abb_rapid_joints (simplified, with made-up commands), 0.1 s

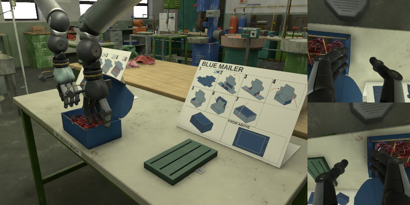R joints 94 30 -120 128 -70 -16 98, 368 -156 889, 5 -7 -100, 6 100 -6, 54, tips 0 -37 145, 23 35 147, 0 35 147, -23 35 147. L joints 98 23 -122 125 -65 -13 97, 379 121 892, 5 5 -100, 1 100 5, 55, tips 0 37 145, 23 -35 147, 0 -35 147, -23 -35 147. Torso joints 795. Base. Camera -26 -822 1220, 65 68 -33, 72 -69 -1
T_ROB_R: MoveAbsJ [94.3,30.3,-119.7,128.4,-69.9,-16.4,98.5], v10, fine, tool0;
T_ROB_R: g_MoveTo 54.0;
T_ROB_R: Set_thumb [0.0,-36.7,144.9];
T_ROB_R: Set_index [23.0,34.9,146.7];
T_ROB_R: Set_middle [0.0,35.0,146.6];
T_ROB_R: Set_ring [-23.0,35.1,146.6];
T_ROB_L: MoveAbsJ [97.9,23.3,-122.2,125.2,-65.2,-12.8,97.1], v10, fine, tool0;
T_ROB_L: g_MoveTo 54.7;
T_ROB_L: Set_thumb [0.0,37.0,144.8];
T_ROB_L: Set_index [23.0,-34.9,146.8];
T_ROB_L: Set_middle [0.0,-35.4,146.9];
T_ROB_L: Set_ring [-23.0,-35.1,146.6];
Set_torso [794.7];
Set_base [0.0,0.0,0.0];

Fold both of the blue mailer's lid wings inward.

T_ROB_R: MoveAbsJ [92.8,29.5,-120.4,126.7,-69.2,-17.8,97.0], v80, fine, tool0;
T_ROB_R: g_MoveTo 54.2;
T_ROB_R: Set_thumb [0.0,-37.2,145.2];
T_ROB_R: Set_index [23.0,35.3,146.8];
T_ROB_R: Set_middle [0.0,35.3,147.1];
T_ROB_R: Set_ring [-23.0,35.1,147.1];
T_ROB_L: MoveAbsJ [97.1,21.9,-123.8,123.8,-63.8,-13.8,96.2], v80, fine, tool0;
T_ROB_L: g_MoveTo 55.2;
T_ROB_L: Set_thumb [0.0,37.4,145.2];
T_ROB_L: Set_index [23.0,-35.1,146.8];
T_ROB_L: Set_middle [0.0,-35.5,146.9];
T_ROB_L: Set_ring [-23.0,-35.2,146.7];
Set_torso [793.5];
Set_base [-0.2,0.0,0.0];
